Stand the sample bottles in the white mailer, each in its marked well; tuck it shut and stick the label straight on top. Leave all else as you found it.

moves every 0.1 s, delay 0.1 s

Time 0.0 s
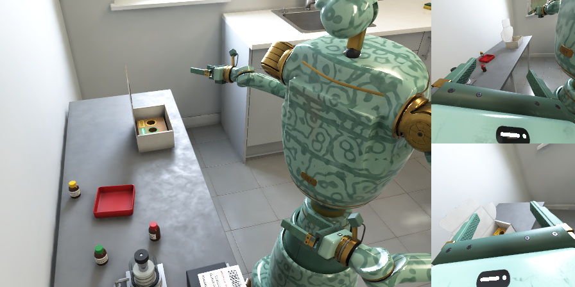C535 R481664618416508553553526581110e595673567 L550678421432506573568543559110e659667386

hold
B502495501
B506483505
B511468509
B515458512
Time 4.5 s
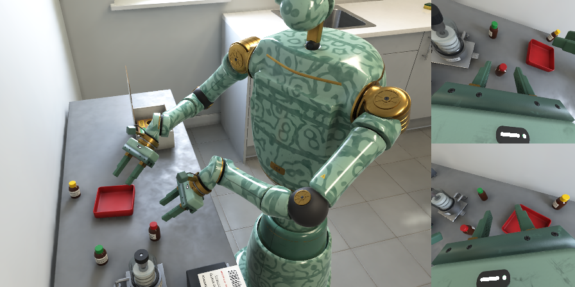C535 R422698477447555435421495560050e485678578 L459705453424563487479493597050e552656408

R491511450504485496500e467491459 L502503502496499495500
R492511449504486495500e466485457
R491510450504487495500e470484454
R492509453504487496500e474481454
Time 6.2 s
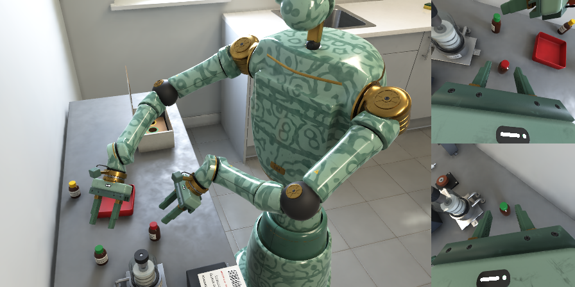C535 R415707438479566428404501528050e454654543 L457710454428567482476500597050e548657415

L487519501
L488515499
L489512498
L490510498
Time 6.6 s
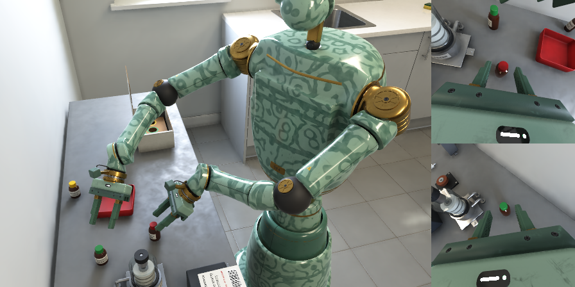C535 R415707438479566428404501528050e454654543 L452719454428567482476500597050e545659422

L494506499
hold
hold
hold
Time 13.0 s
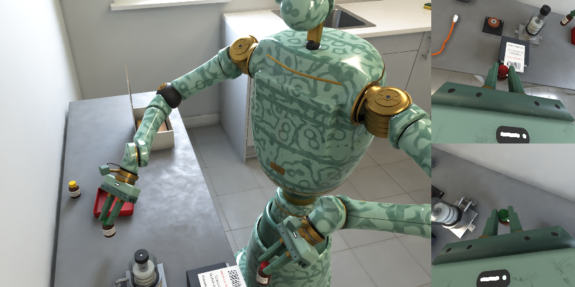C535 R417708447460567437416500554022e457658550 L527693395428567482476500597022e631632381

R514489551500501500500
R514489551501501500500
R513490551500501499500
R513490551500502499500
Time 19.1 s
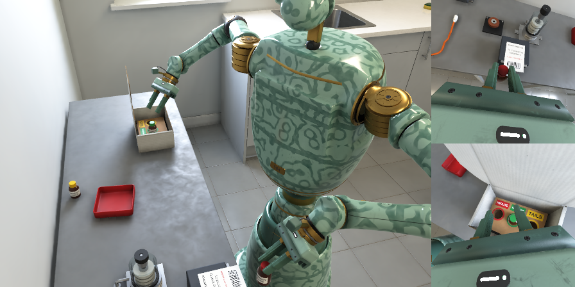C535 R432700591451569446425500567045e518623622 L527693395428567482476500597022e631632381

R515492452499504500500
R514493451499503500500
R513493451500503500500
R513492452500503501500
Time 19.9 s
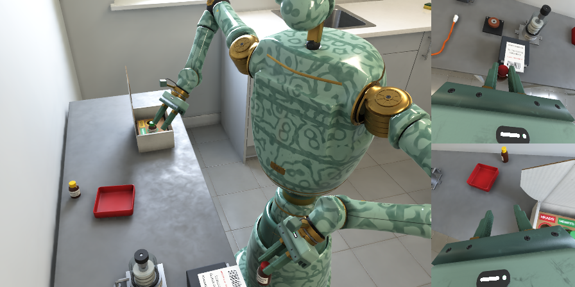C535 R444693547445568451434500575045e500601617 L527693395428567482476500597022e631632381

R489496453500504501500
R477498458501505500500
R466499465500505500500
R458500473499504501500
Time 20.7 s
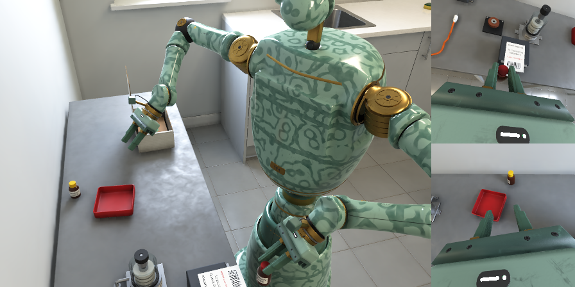C535 R420693519439567458443500582045e471619602 L527693395428567482476500597022e631632381

R450511487499504501500
R451514489499504501500
R452517491500504501500e483521473
R454520493500504501500
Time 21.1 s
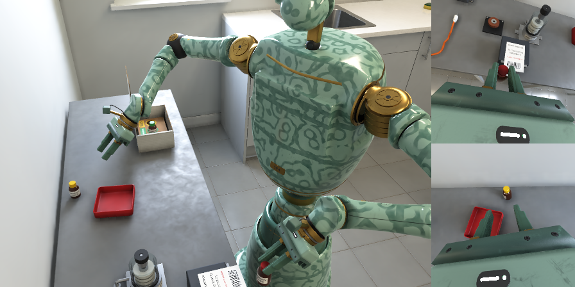C535 R396699511437567461448501586045e463630592 L527693395428567482476500597022e631632381

R460518495500503502500
R469515497500502501500
R479509499500502501500
hold
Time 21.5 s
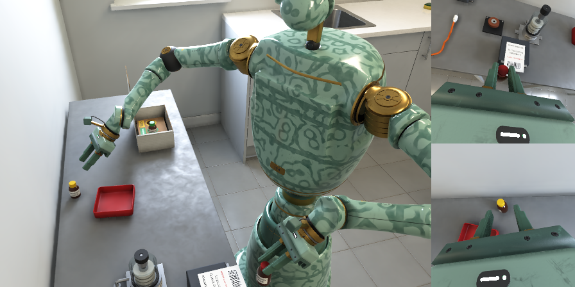C535 R381707508435567464452501588045e458638580 L527693395428567482476500597022e631632381

hold
hold
hold
R499500501
R499501500
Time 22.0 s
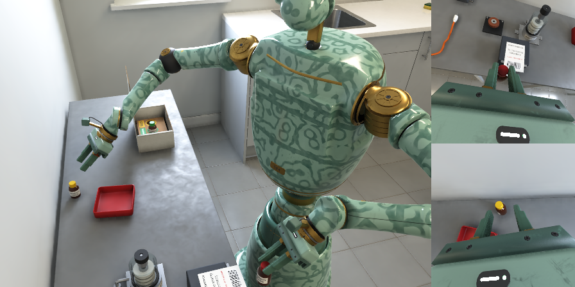C535 R379707508434566464452500588045e457639578 L527693395428567482476500597022e631632381

R497507495
R493514490
R491518486
R490519486
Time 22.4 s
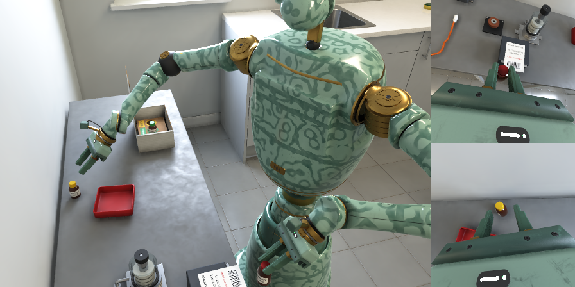C535 R378711506434566464452500588045e456642575 L527693395428567482476500597022e631632381

R489517489
R489513492
R489511493
R490509494
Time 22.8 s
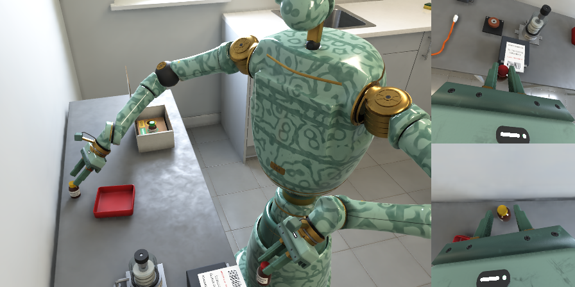C535 R373719501434566464452500588045e454647565 L527693395428567482476500597022e631632381

R494505497
hold
hold
hold
hold
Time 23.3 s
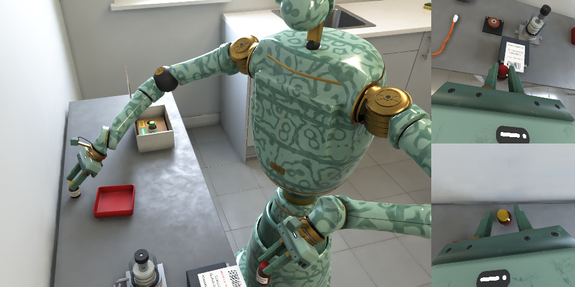C535 R370721499434566464452500588045e454649560 L527693395428567482476500597022e631632381

R500500500501500500460
R500500500501500500460
R500499500500500500462
hold
R501493501 L495498505500501500500
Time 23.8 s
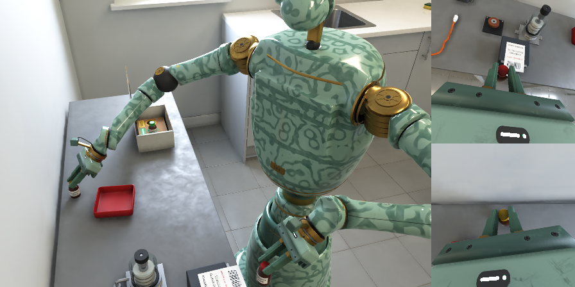C535 R370721499434567465452499588022e454649560 L527693395428567482476500597022e631632381

R501482500 L486495512500502500500
R500471500 L476491519500504500500
R500463500 L468488526500505500500
R500456500 L464487530500506500500e455502492
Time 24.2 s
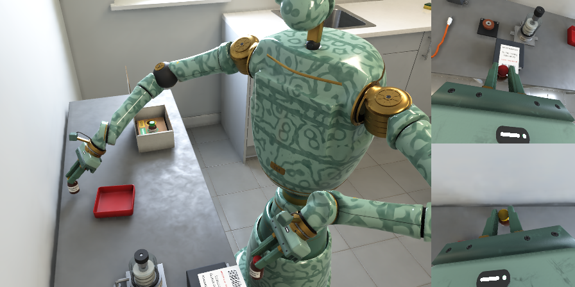C535 R370714499434566465453499588022e453645563 L521691400428567485480500598022e624633379

R500452501 L463486531500506500500
R500449500 L463486532500506501500
R500450500 L463486532500506501500
R501456500 L463486531500506500500
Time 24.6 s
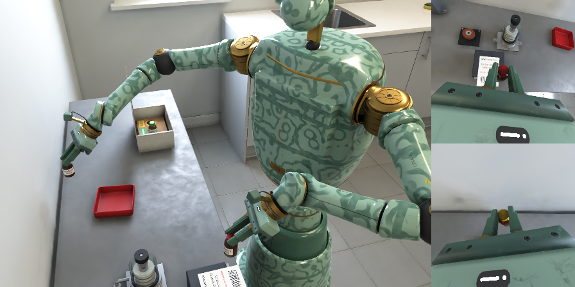C535 R370694499434566465453499588022e452635570 L505686413426567491488500599022e603634377

R500465500 L464486531500506500500
R500479500 L469488527500505500500
R500491500 L476490521500504501500
L485494514
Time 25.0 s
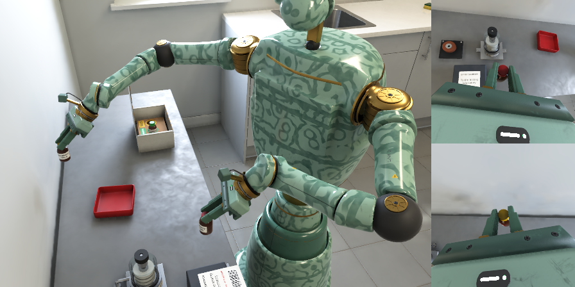C535 R370679499434567465453499588022e453630573 L489680426426568497497500600022e583633379

L495497505500501500500
R501499500
hold
hold
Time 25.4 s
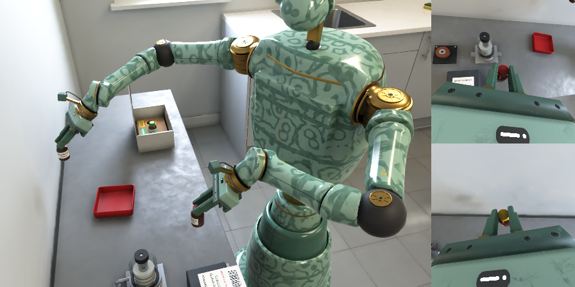C535 R370678499434566465453499588022e453630573 L485679430426567499499500600022e578632381

hold
hold
B499497498
B498493494
B498487490
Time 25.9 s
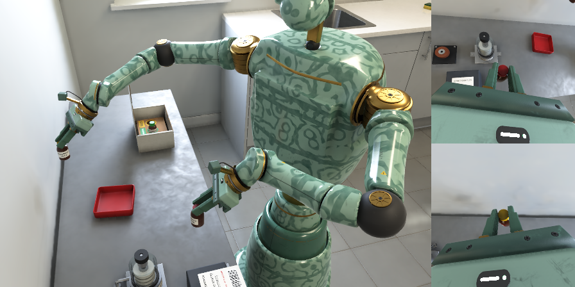C535 R370678501434566465453499588022e452630574 L485679430426567500500500600022e578632381

B497482487
B495477483
B494473480
B493469477
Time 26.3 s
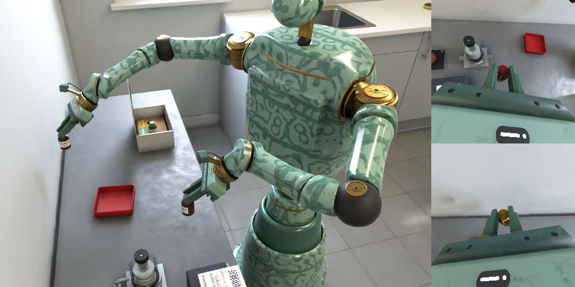C535 R365678518432566468457499590022e451630585 L477679442426567503504500600022e569632388

B492464473
B491461470
B490458469
B490455466
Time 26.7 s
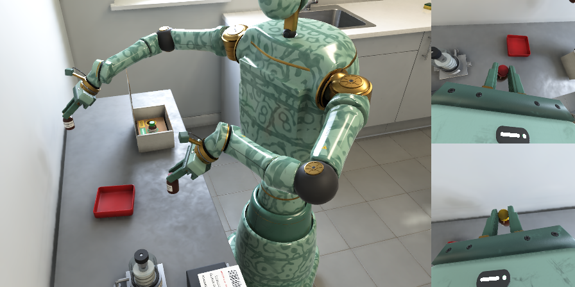C535 R359678551430566474465499594022e451630609 L463679466427567509513500599022e552632403

B490454465
B489452464
B488451463
L501499501 B488451463
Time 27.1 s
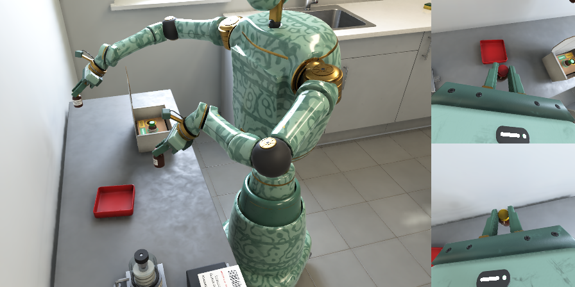C535 R355678593428566482475499597022e452630641 L450679497428567517523500597022e531632425

B489452464
B489452464
B489454465
B490455466
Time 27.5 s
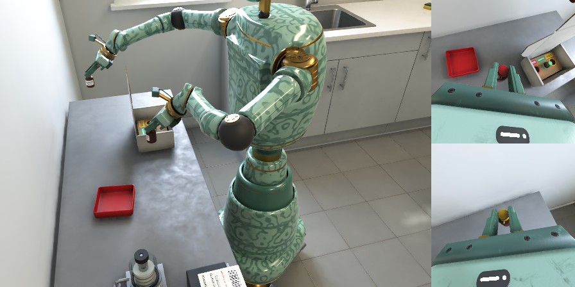C535 R356678637426566490486499599022e458630673 L439679531430567525534500594022e512632450

B491458468
B491461471
B492465474
B493468476
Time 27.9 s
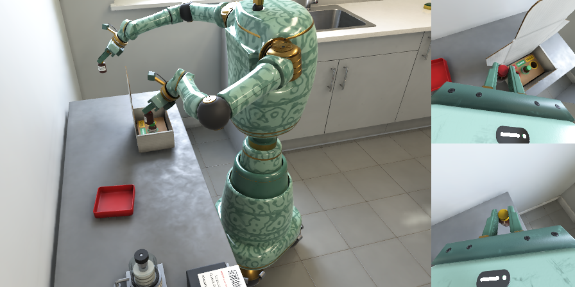C535 R359678670425566496495500600022e466630701 L434679558433567531542501591022e498632474

B494472479
B495477483
B496482487
B497488491
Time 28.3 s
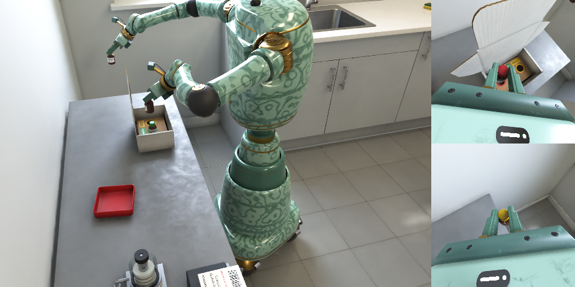C535 R365678697425566501502500600022e473630719 L431679580435567535548501588022e489632490

B499493494
hold
hold
hold
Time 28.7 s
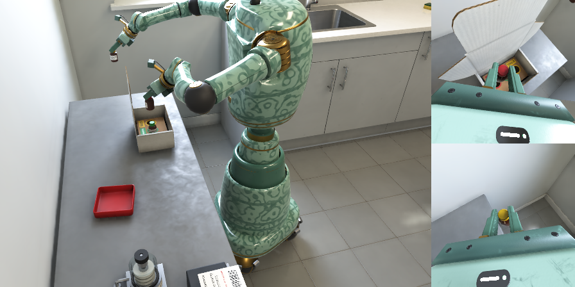C535 R366678702425566503503499600022e475630724 L431679584436567536550501587022e487632495

hold
hold
hold
hold
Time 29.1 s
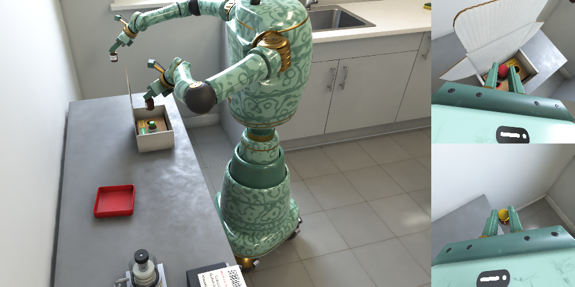C535 R366678702425566503503499600022e475630724 L431679584436567536549500587022e487632495

L501508499500497500500
L502518498500493500500
L502527498500490500500
L502530498500489500500
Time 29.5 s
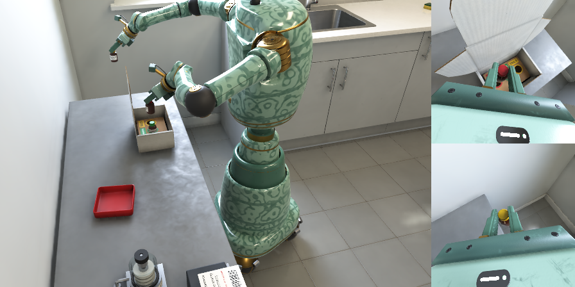C535 R366678702425566503503499600022e475630724 L431684583433567532543500590022e487636496

L502525498500490501500
L502519498500492501500
L501510499500496500500
L501503500
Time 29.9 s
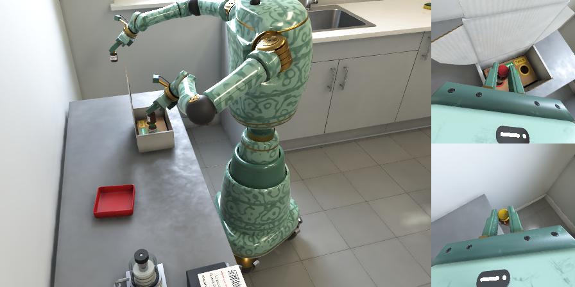C535 R366678702425566503503499600022e475630724 L431695582429567523531500595022e487646500

hold
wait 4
L501498499
hold
hold
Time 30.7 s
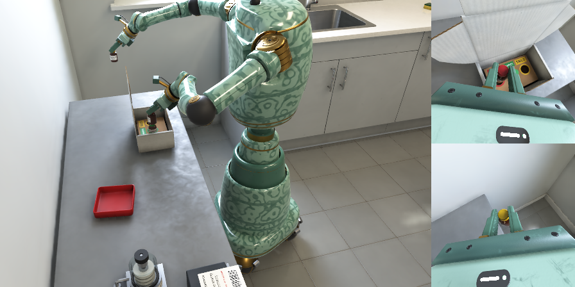C535 R366678702425566503503499600022e475630724 L432695582429567522531500595022e487646500

hold
L500512501500500500507
L501525502
L502531503
L501531502
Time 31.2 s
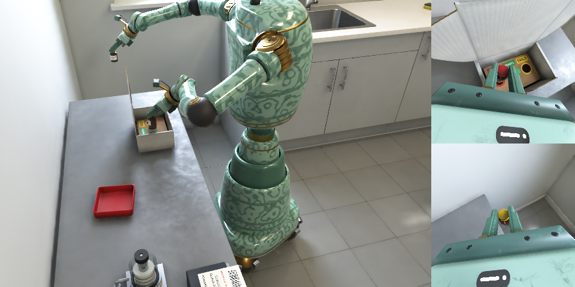C535 R366678702425566503503499600022e475630724 L431700583430567522531500595022e488649501

L501528501
L502524501500500499500
L502520501
L501516500
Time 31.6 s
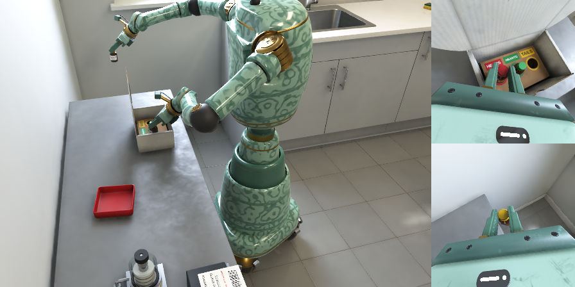C535 R366678702425566503503499600022e475630724 L432713584430568522530500595023e490656504

L501514499
L501512499
L501507500
hold
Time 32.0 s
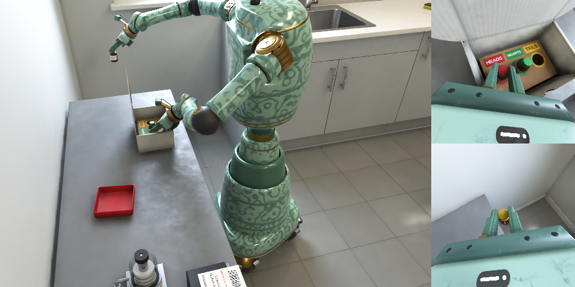C535 R366678702425566503503499600022e475630724 L432720583430568522531500595023e491659506

L500501500500500500507
hold
hold
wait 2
L500501500500500500523
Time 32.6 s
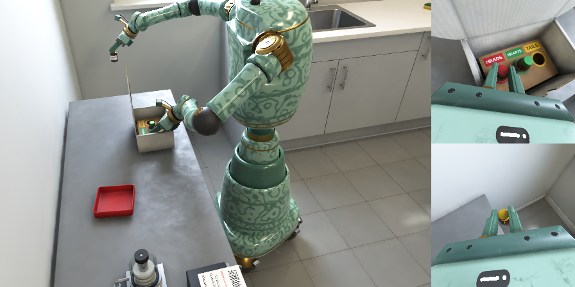C535 R366678702425566503503499600022e475630724 L432720584430567522531500595023e491659506

hold
hold
hold
R505497494500498500500 L501492500
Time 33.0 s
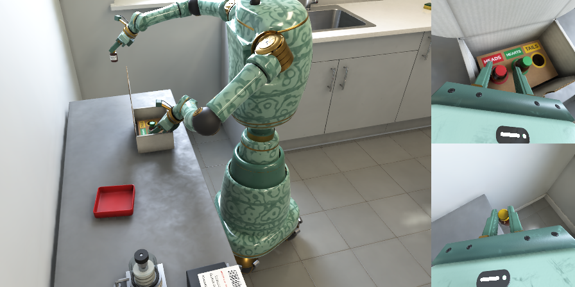C535 R366678702425566503503499600022e475630724 L432721584430568522530500595045e491659506

R513495483500495500500 L503481499
R521493472500492500500 L506470498
R527491463500490500500 L509462497
R530489457500488500500 L509461497
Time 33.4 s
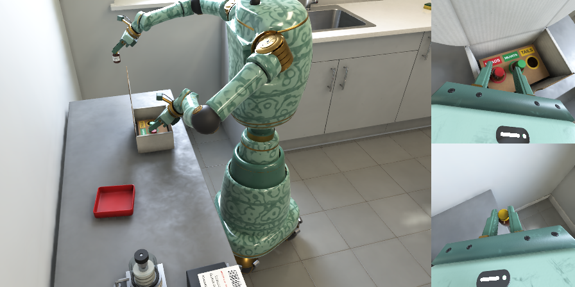C535 R373676693425566496494499600022e477629726 L434711583430567522531500595046e491656503

R532489455500487500500 L507467498
R532491455499487499500 L504478499
R532494455499487499500 L502490499
R533497455500486500500
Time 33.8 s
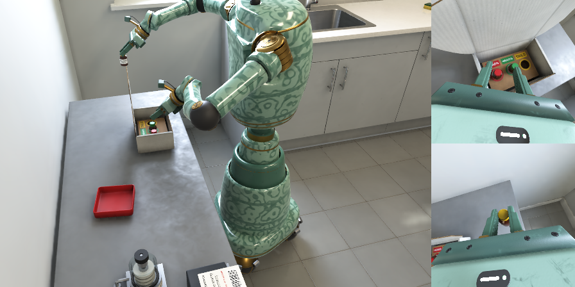C535 R387672674427566482476500597022e482627729 L436699582430567523531500595046e490650500

R533501455500486500500 L500500500
R533507455499486500500
R532513456499486500500
R532517457500487499500
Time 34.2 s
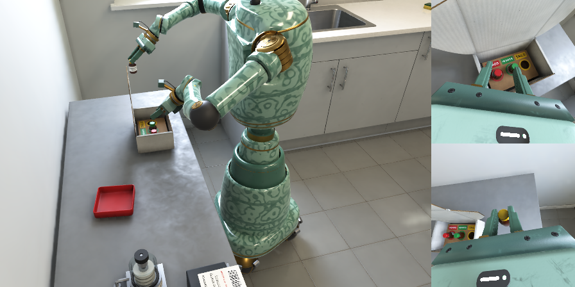C535 R401674654432566468456499590022e482628729 L436699582430568522531500595046e490650500

R531521459500487499500
R530523460500487500500e490511492
R530524461499487500500
R529524462499487500500
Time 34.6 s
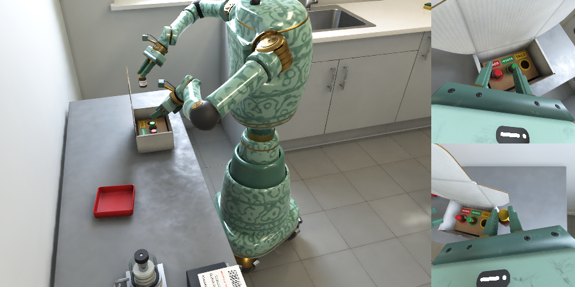C535 R414683636440566455440499580022e478633726 L436699582430568522531500595046e490650500

R530524462500487500500
R527521466500489500500
R521516473500492500500
R513510483500495500500
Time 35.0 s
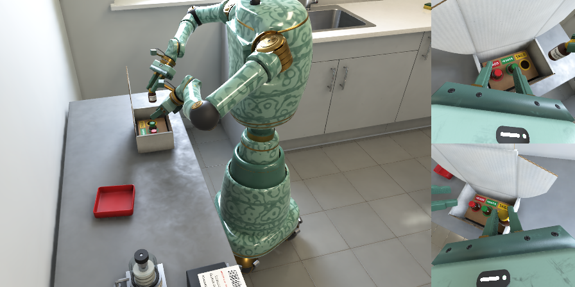C535 R426693620449566445427500568022e473641720 L436699582430568522531500595046e490650500

R506504493
R502501499500499500500
hold
hold
